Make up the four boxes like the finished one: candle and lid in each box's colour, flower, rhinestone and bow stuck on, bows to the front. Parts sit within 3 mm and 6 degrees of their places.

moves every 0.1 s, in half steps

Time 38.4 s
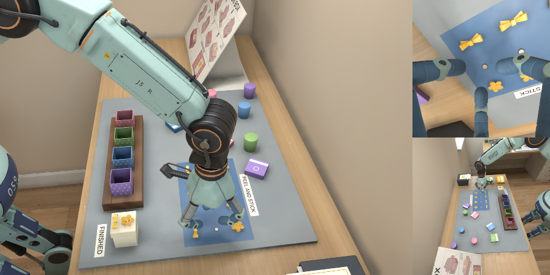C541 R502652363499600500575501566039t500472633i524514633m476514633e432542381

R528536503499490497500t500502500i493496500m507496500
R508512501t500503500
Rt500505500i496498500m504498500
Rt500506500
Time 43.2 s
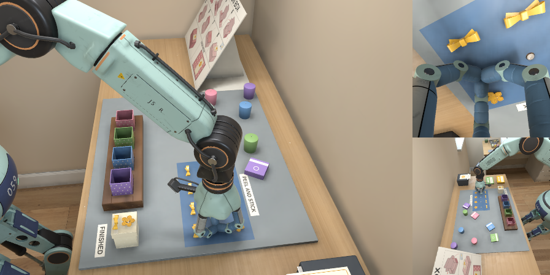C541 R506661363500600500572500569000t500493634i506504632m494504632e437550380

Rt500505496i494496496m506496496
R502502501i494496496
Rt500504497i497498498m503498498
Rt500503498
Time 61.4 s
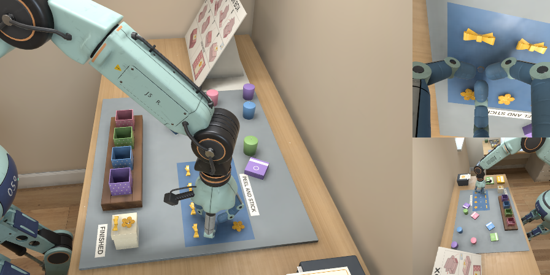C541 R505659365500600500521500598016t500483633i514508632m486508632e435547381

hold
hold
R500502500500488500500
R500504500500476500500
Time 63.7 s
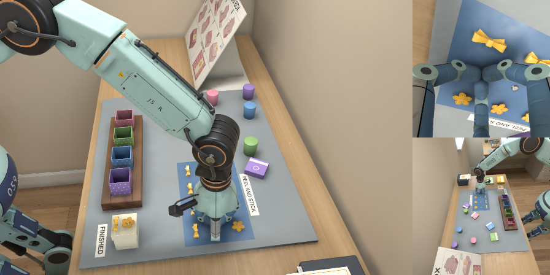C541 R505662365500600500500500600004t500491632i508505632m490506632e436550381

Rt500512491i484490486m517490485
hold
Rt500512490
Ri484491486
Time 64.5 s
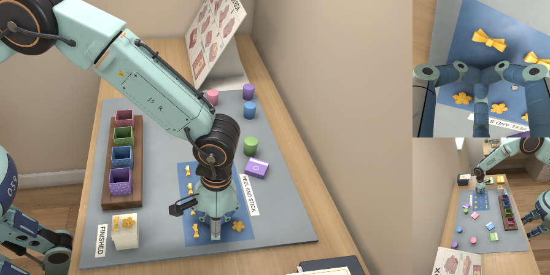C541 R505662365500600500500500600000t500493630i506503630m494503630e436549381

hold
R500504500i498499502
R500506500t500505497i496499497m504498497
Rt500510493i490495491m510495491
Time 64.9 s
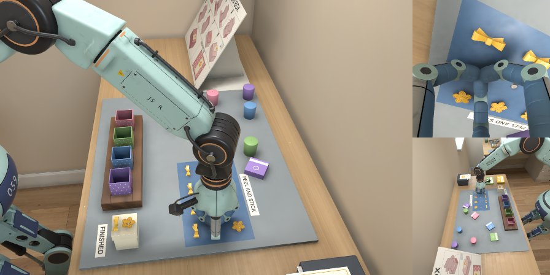C541 R505661365500600500500500600000t500490633i506502632m494503632e436549381

Rt500515489i484492485m516492485
R498504499t500513491i484492487
Rm515491487
R500500500t500509494i487493490m513493490
Rt500507496i490495493m510494493
Rt500506496i491495494m509495494
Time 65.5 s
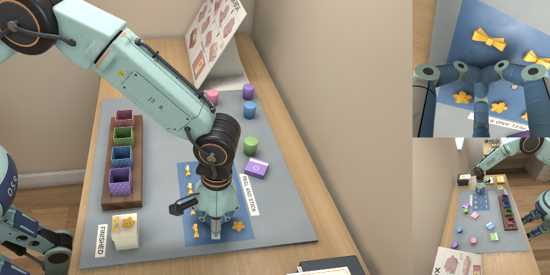C541 R505661365500600500500500600000t500493632i506503631m495503631e436549381

Ri490495493m509495493
Rt500508495m510494492
Rt500508494i489494491m511494491
Rt500509494i488494491
R500500500t500505495i492495493m508495493
R500496500t500498498i500500497m500500497
R500492500t500491501i508504501m491504501
R500488500t500490501i510506502m490505501
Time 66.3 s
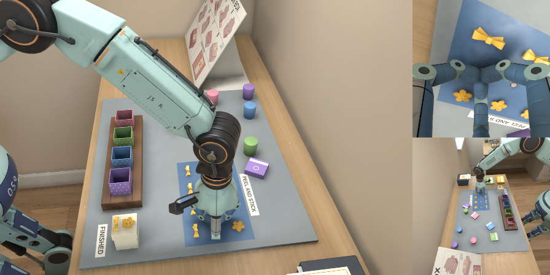C541 R505660365500600500500500600006t500488631i509504630m491505631e436549381

R500490500m491505502
hold
Ri501501500m498501500
hold
Rm501500500
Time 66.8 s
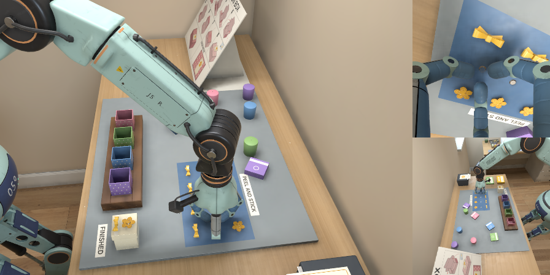C541 R505659365500600500500500600020t500482632i515508632m484508632e436548381

R500504500500510500500t500501500i499500500
R499510502501522498500
R497514501501520498500
R497514501
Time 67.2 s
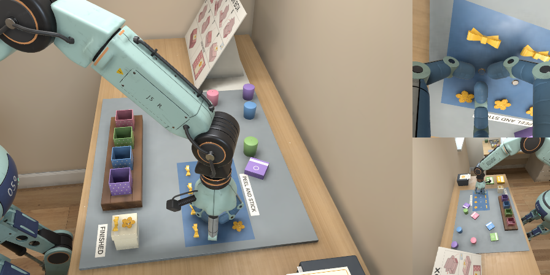C541 R505661365500600500511500599018t500483632i515508632m485508632e436549381

R500510500
R502506501
R500506500
hold
Rt500500501
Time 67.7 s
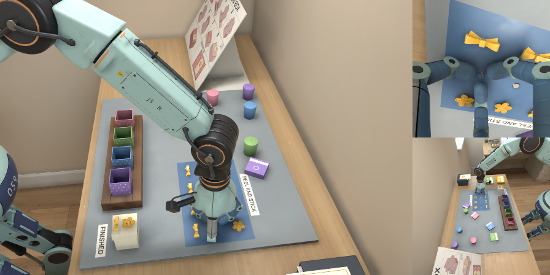C541 R505662365501600500512500599018t500483632i514508632m485508632e436549381

Ri500500501
hold
Ri501500502m501500501
hold
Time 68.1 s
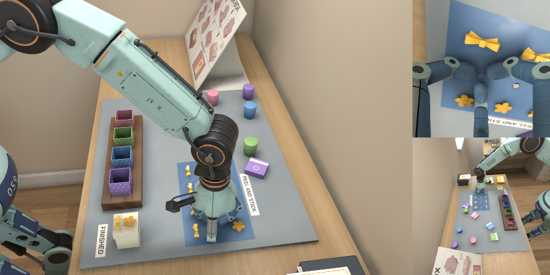C541 R505662365501600500512500599017t500484632i514508632m485508632e436549381

Rt500499501
hold
Rt500504501i496498501m504498501
Rm504498500
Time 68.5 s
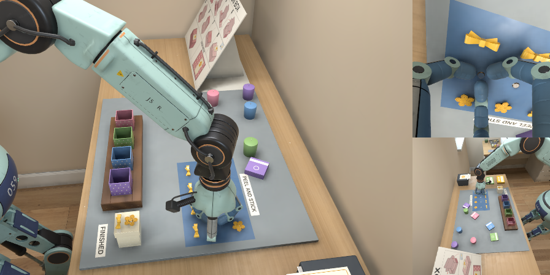C541 R505662365501600500512500599013t500485633i513507632m488507633e436549381

Rt500505500i496498500m504497500
Rt500504500i496497500m504497500
Rt500504500i496497500m504498500
Rt500504500m499500500
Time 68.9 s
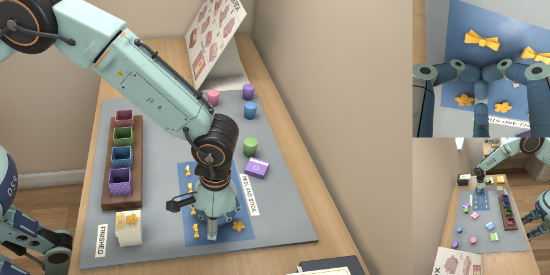C541 R505662366501600500512500599004t500490632i509505632m491505632e436549381

Rt500499500i499500500m501500500
Rt500505496i493496494m508496494
Rt500509493i488492489m514492489
Rt500512491i484490486m518490485
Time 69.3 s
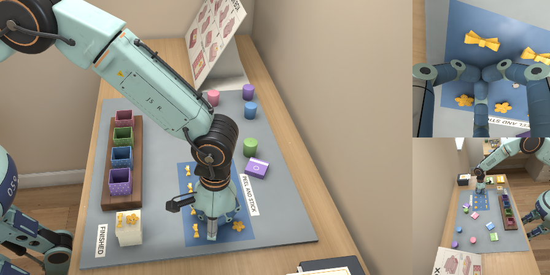C541 R505662365501600500512500599004t500490632i508505632m490505632e436549381

hold
hold
hold
R500504500
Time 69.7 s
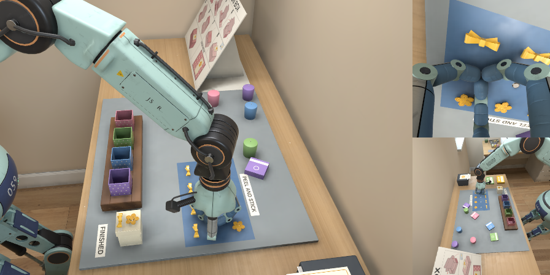C541 R505662365501600500512500599004t500490632i508505632m490505632e436549381

hold
hold
hold
R500502500
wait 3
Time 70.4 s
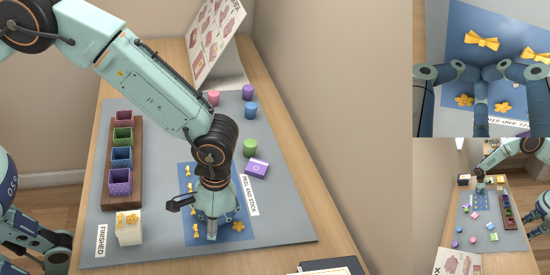C541 R505662365501600500512500599004t500490632i508505632m491505633e436549381

R500500500
hold
R500498500
hold
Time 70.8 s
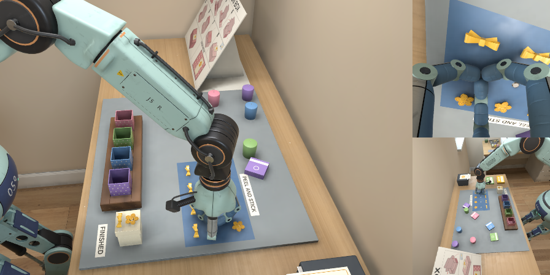C541 R505662366500600500512500599004t500490632i509504632m491505633e436549381

R500494500
R500496500t500511492i485493487m515492487
Ri485493488m514492488
Rt500502502i497500502m502499502
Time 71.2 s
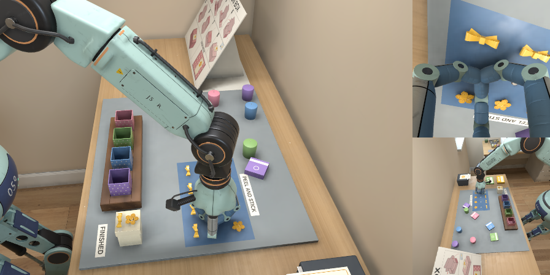C541 R505661366501600500512500599000t500493630i506502630m495503630e436548381

Rt500502502
Rt500500501i499501500m500499500
Rt500505496i493497495m506496495
R500498500t500502497i496499496m503498496
R500494500t500496499i502502499m497501499
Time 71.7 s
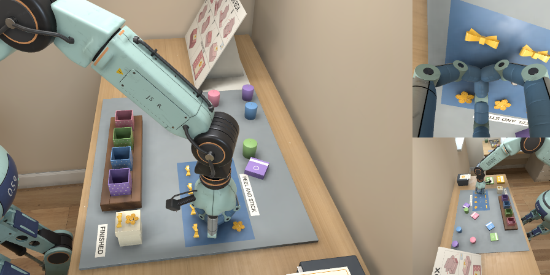C541 R505661366501600500512500599000t500493633i507503632m494504632e436548381

R500490500t500491500i507505500m492504500
R500490500i508505500m492504501
R500492500i506504501
Rm497502501
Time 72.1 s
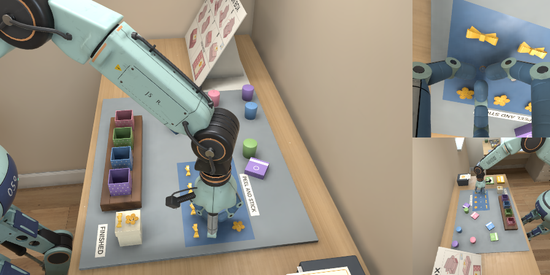C541 R505659366501600500512500599015t500484633i513508632m487507632e435547381

Rt500499500
hold
R500502500500498500500
R499502502500488500500
R499504502500474500500
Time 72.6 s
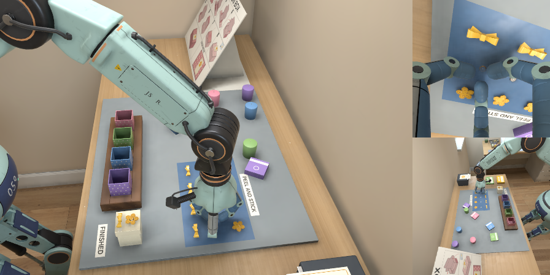C541 R505659366501600500508500600017t500483633i514508633m486508633e435547382

R499506502499466502500
R499512502499466502500
R499514502500480500500
R500514500500492500500
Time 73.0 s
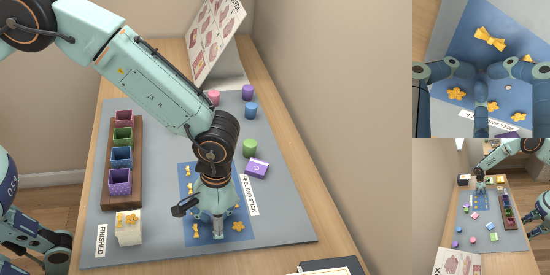C541 R505661366500600500487500599017t500483633i514508633m486508633e436549382

R500510500
R500508500
hold
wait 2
Rt500505500i496498500m504498500
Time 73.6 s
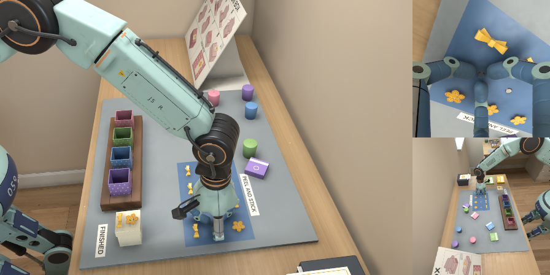C541 R505662366500600500485500599017t500483632i514508632m486508632e436549382

hold
Rm504498500
Rt500504501i496498501m504498501
Rt500504501i497498501m504498501
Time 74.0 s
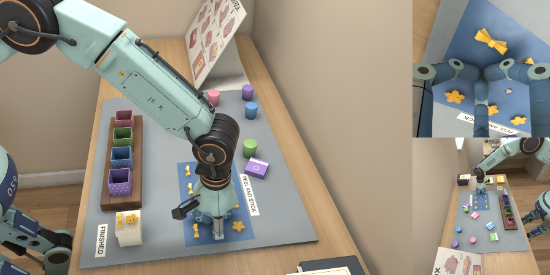C541 R505662366500600500485500599008t500488632i510506632m490506632e436549382

Ri497498501m504498501
Rt500499500i500499500m500499500
Rt500504496i494496495m506496495
Rt500509493i488493489m512493489
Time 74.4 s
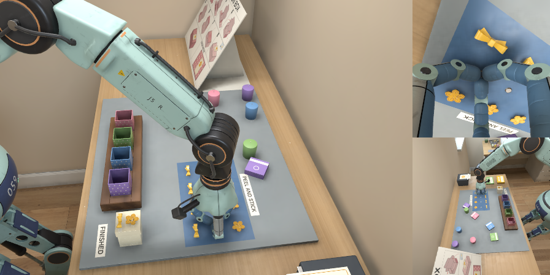C541 R505662366500600500485500599004t500490632i509505632m491505633e436549382

Rt500513490i483491485m517491485
hold
hold
hold
hold
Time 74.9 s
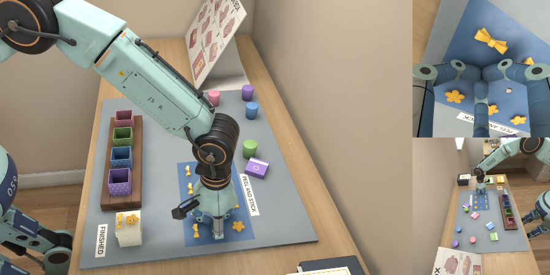C541 R505662366500600500486500599004t500490632i509505632m491505632e436549382

R500504500
hold
hold
R500502500
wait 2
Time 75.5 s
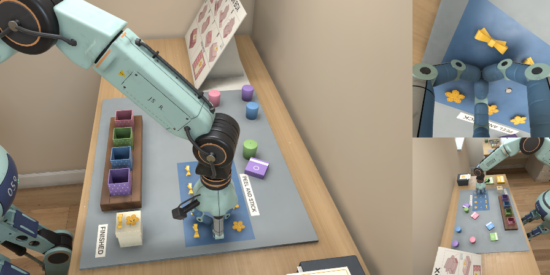C541 R505662366500600500486500599004t500490632i509505632m491505632e436549382

R498500499
hold
R500498500
hold
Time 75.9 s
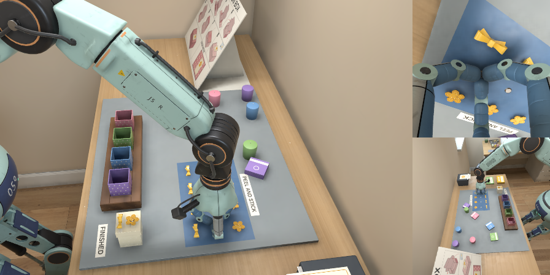C541 R505662366500600500486500599004t500490632i509505632m491505632e436549382

R500496500
R500494500
hold
R500498500
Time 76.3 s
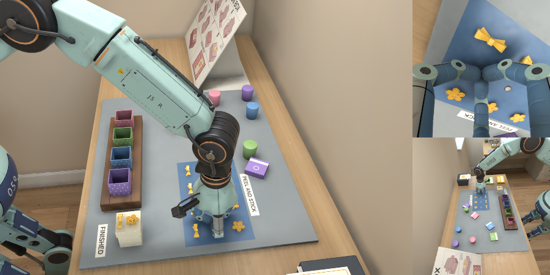C541 R505661366500600500486500599004t500490632i509505632m491505632e436549382

hold
hold
R528496497
R555492493
R561494493
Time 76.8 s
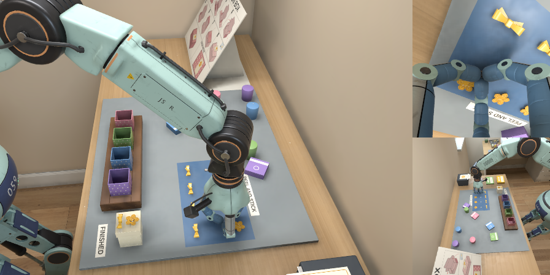C541 R512660365499600500486500599004t500490632i509505632m491505632e438553381

R554496495
R533498496
hold
hold
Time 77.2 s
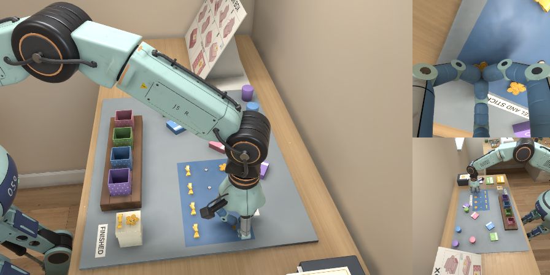C541 R518659364499600500486500599004t500490632i509505632m491505632e441561380

hold
hold
R502504501
R501506503
R499508502
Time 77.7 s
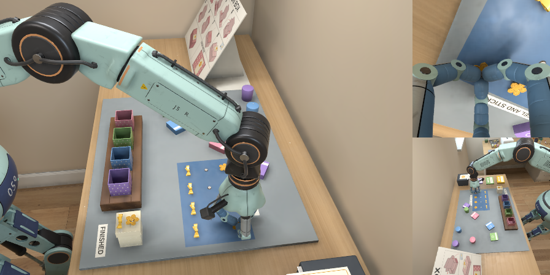C541 R518660365500600500486500599004t500490632i509505632m491505632e441561380

R500508500
R500510500
R500508500
hold
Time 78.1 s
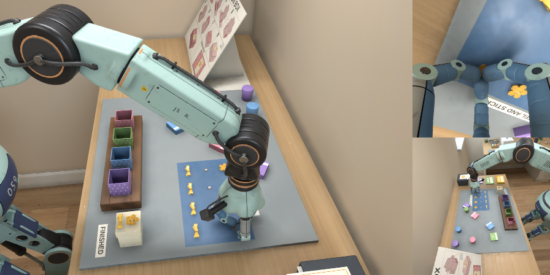C541 R518661365500600500486500599004t500491632i509505632m491505632e442562380

R500500500
hold
hold
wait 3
Rt500512491i484491486m516491486
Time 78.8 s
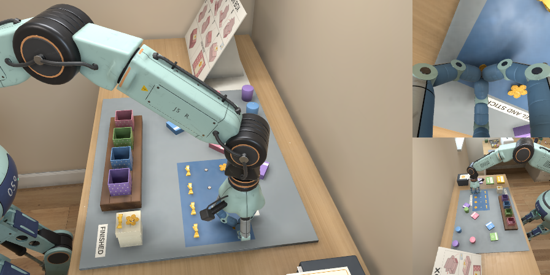C541 R518661365500600500486500599004t500491632i509505632m491505632e442562380

Rt500506496i492495494m508495494
Rt500499500i500500501m500500501
Rt500497500i502501500m498501500
Rt500495500i504503500m496503500
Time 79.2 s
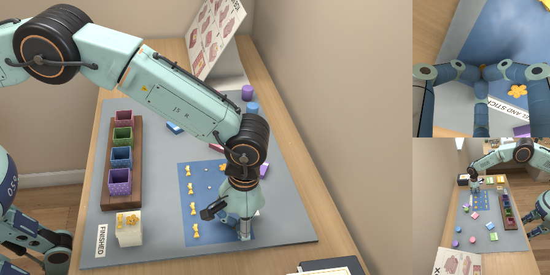C541 R518661365500600500486500599004t500490632i509505633m491505633e442562380

Rt500493500i506504500m494504500
Rt500495500i505503500m495503500
hold
Ri501500500
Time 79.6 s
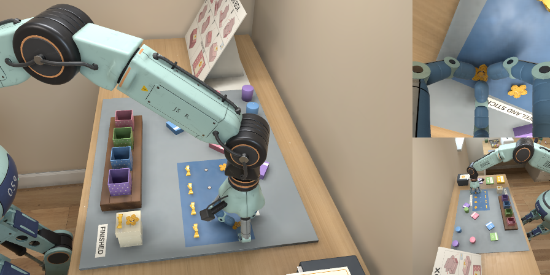C541 R518661365500600500486500599017t500484632i514508632m486508632e442562380

hold
hold
R500496500
R500488500
R499486510
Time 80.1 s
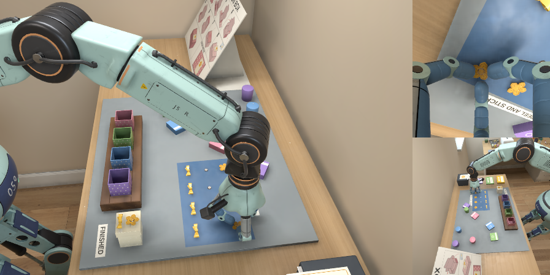C541 R518659365500600500486500599018t500483632i515508632m486509632e441561381

R496494526499500497500
R495502528
R498504514
R499508502
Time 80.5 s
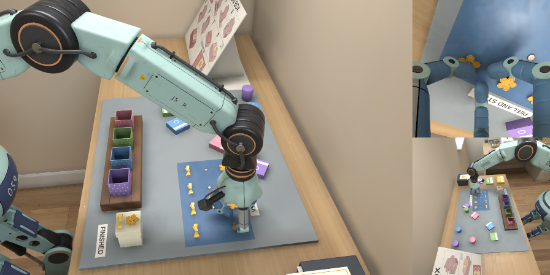C541 R518660369501600500486501599018t500483632i515508632m486509632e441558383

R501508498
R500506500
R500504500
hold
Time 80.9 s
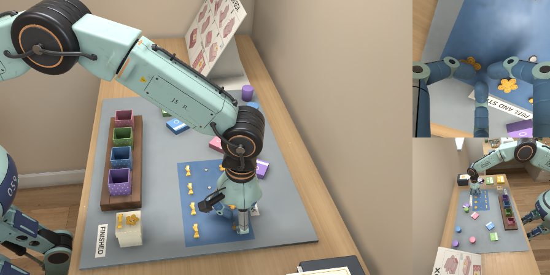C541 R518660369501600500486501599017t500484632i515508632m486509632e441559383

Rt500499501
Rt500499502
R500500500
R500494500
R494484504500512500500
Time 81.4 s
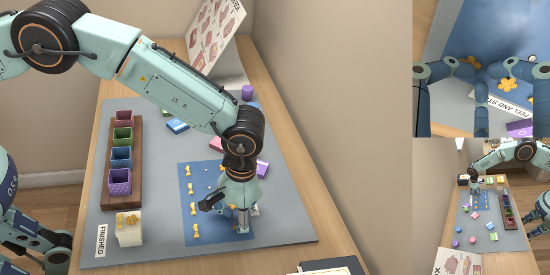C541 R518659369501600500487501599018t500483633i515508632m486509632e441559383

R489474509500530500500
R475472517502552501500t500500499
R464476526502576501500
R456484530500588500500
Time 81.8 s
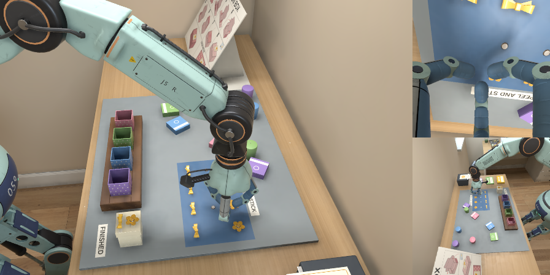C541 R512654373501600500531500595018t500483633i515508632m485509632e437550385

R454492531500592500500
R462504525502576501500
R478514516502548501500
R491514508502524501500
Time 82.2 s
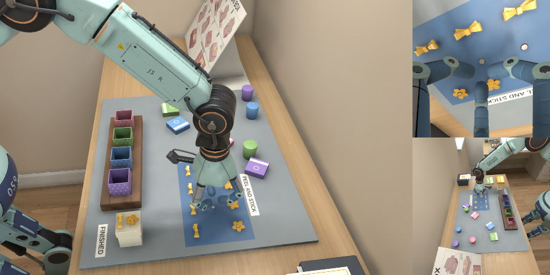C541 R505655378501600499570500572018t500483632i515508632m485509632e434543388

hold
R500502500500502500500
hold
hold
R498508499
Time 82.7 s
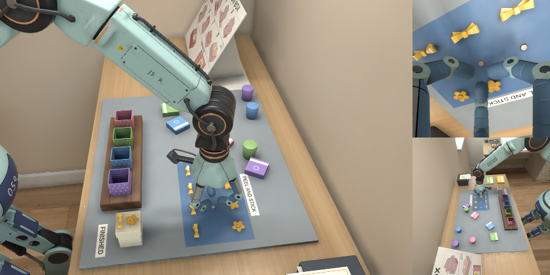C541 R505656378501600500573500569018t500483632i515508632m485509632e434544388

R498518499499500502500
R498526499
R499526502
R499522502
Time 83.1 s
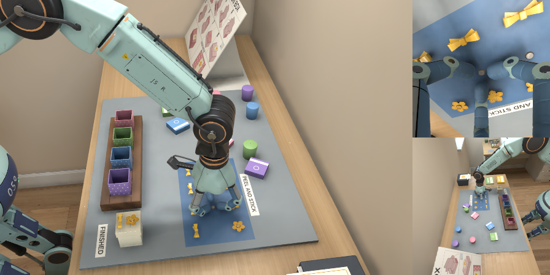C541 R504661378500600499573501569018t500483632i515508632m485509632e436546388

R500514500
R500508500
hold
hold
Rt500500501i500500501m500500501
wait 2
Ri501501501
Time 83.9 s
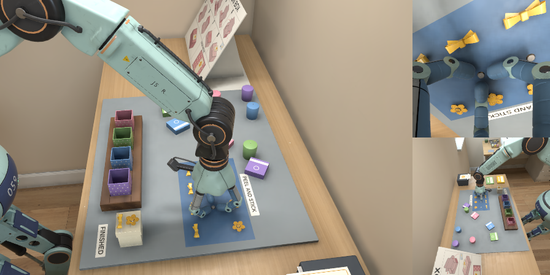C541 R504662378500600499573500569017t500483632i514508632m486509632e436547388

Rt500504501i497498501m504497501
Rt500505500i496498500m504497500
Rm504497500
Rt500504500i496498500m504497500
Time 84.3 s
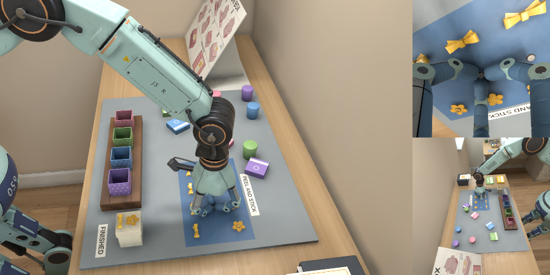C541 R504662378500600499573500569009t500488632i511506632m489506632e436547388

Rt500504500i496498500m504498500
Rm502499501
Ri496498500m499501500
R498506499t500501499i498499498m503498498
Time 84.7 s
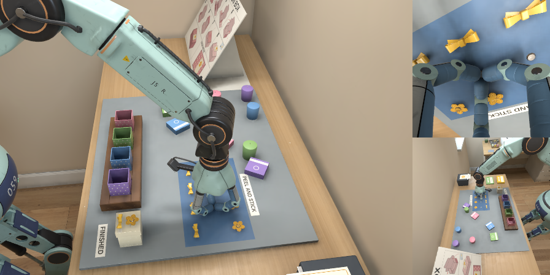C541 R504662378500600499573500569004t500490633i508505633m491505633e436547388

Rt500506495i491495493m510494492
Rt500511492i486491488m516491487
Rt500512491i484490486m518490485
hold
